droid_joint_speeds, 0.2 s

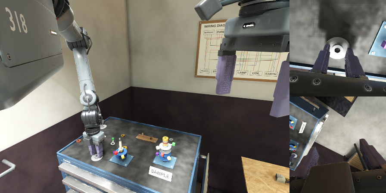R joints 147 6 -138 122 -30 32 -162, 387 -65 455, 0 0 -100, 0 -100 0, 94. L joints 38 79 -122 108 -7 -26 -34, 99 438 25, 0 0 -100, 73 -68 0, 35. Torso joints 769. Base. Camera 149 -244 542, 28 90 -33, 95 -31 -3

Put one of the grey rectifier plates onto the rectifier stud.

[0.00, 0.00, 0.00, 0.00, 0.00, 0.00, 0.00, 0.00, -0.05, -0.10, 0.00, -0.12, 0.04, 0.03, 0.03, 0.63, 0.000, 0.000, 0.000, 0.00]
